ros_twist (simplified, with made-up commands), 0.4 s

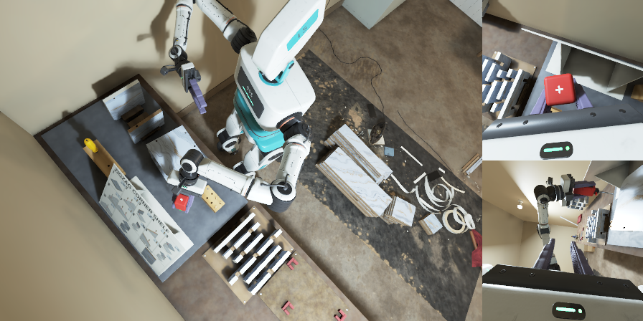R 339 -23 365, 2 100 0, -1 0 -100, 40. L 559 283 245, 30 32 -90, 72 -70 0, 42. Base. Camera 602 462 1317, -30 -22 -93, -88 44 18

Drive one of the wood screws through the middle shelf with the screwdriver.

right_twist: {linear: {x: 0.000, y: 0.000, z: 0.000}, angular: {x: 0.00, y: 0.00, z: 0.00}}
right_gripper: {position: 0.040}
left_twist: {linear: {x: -0.131, y: -0.048, z: -0.006}, angular: {x: 0.00, y: 0.00, z: 0.02}}
left_gripper: {position: 0.032}
cmd_vel: {linear: {x: 0.000, y: 0.000}, angular: {z: 0.000}}
